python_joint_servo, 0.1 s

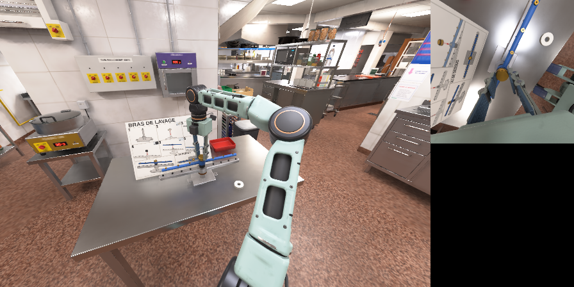R joints 65 50 88 84 -50 93 -99, 514 -152 151, -1 0 -100, -88 -47 1, 31. Torso joints 241. Base. Camera -3 88 551, 73 -45 -51, -52 -85 0
arm.servo_j([1.138, 0.879, 1.533, 1.462, -0.877, 1.622, -1.735])
arm.gripper.move(0.031)
torso.move(0.241)
base.move(0.000, 0.000, 0.000)

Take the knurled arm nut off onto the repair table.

arm.servo_j([1.149, 0.868, 1.541, 1.467, -0.868, 1.625, -1.731])
arm.gripper.move(0.000)
